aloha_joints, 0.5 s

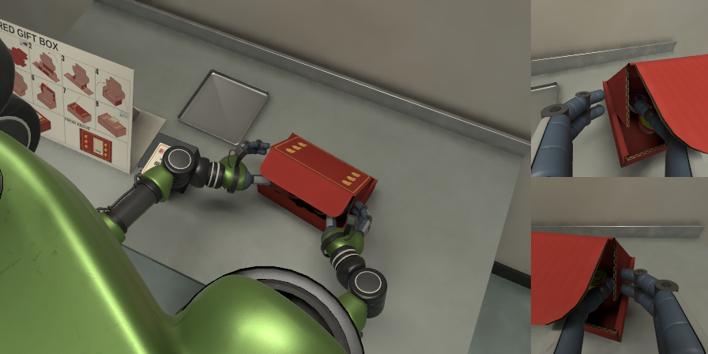R joints 6 -15 94 74 -65 8, 514 -116 118, 87 30 -38, 34 -94 5, 0, tips 0 -8 144, 12 8 145, -12 8 145. L joints 3 -19 97 75 -57 11, 503 115 118, 89 -22 -39, -26 -96 -5, 40, tips 0 29 145, 12 -28 146, -12 -28 146. Torso joints 763. Base. Camera 59 -251 1147, 34 30 -89, 62 -79 -2
[0.049, -0.329, 1.688, 1.304, -1.001, 0.184, 0.32, 0.000, 0.029, 0.145, 0.012, -0.028, 0.146, -0.012, -0.028, 0.146, 0.105, -0.270, 1.638, 1.295, -1.138, 0.148, 0.00, 0.000, -0.008, 0.144, 0.012, 0.008, 0.145, -0.012, 0.008, 0.145, 0.763, 0.000, 0.000, 0.000]

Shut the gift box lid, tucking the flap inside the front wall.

[-0.024, -0.438, 1.885, 1.041, -0.977, 0.523, 0.32, 0.000, 0.029, 0.146, 0.012, -0.028, 0.146, -0.012, -0.027, 0.146, 0.103, -0.268, 1.637, 1.288, -1.141, 0.150, 0.00, 0.000, 0.005, 0.138, 0.012, -0.010, 0.137, -0.012, 0.007, 0.145, 0.763, 0.000, 0.000, 0.000]
